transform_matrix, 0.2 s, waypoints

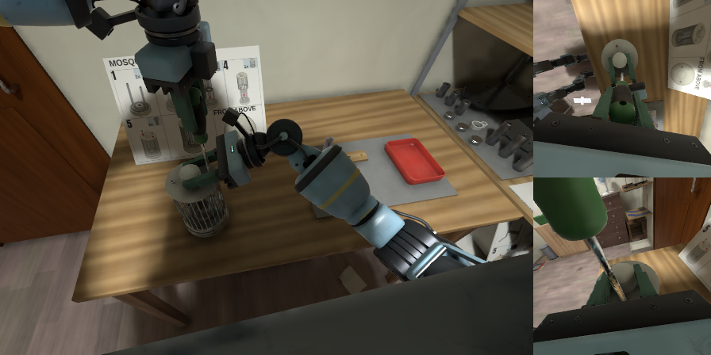R 511 75 946, 1 95 -31, 100 -2 -1, 40. L 509 31 1090, 1 2 -100, 91 -42 0, 33. Base. Head -12 52. Camera 172 -16 1338, 60 -13 -79, -21 -98 0
right matrix: 0.017 1.000 0.013 0.511 0.305 -0.018 0.952 0.075 0.952 -0.012 -0.305 0.946; gripper: 0.040
left matrix: 0.422 0.906 0.012 0.509 0.906 -0.423 0.025 0.031 0.027 0.000 -1.000 1.090; gripper: 0.033
base: 0.000 0.000 0.000
head: -0.209 0.909

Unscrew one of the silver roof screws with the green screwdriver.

right matrix: 0.015 1.000 0.013 0.511 0.305 -0.016 0.952 0.075 0.952 -0.010 -0.305 0.946; gripper: 0.001
left matrix: 0.663 0.749 0.010 0.508 0.749 -0.663 0.023 0.032 0.024 -0.008 -1.000 1.097; gripper: 0.000
